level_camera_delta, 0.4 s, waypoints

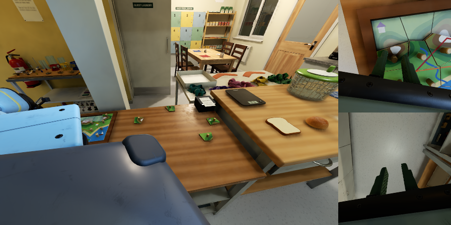R 427 274 -237, 0 100 0, -56 0 83, 30. L -664 476 498, 7 94 33, 98 0 -21, 30. Base. Head 56 38. Camera 514, 0 61 79, 100 0 0

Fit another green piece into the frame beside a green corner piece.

R500500500 L538471512501508499500 B500500500 E500500
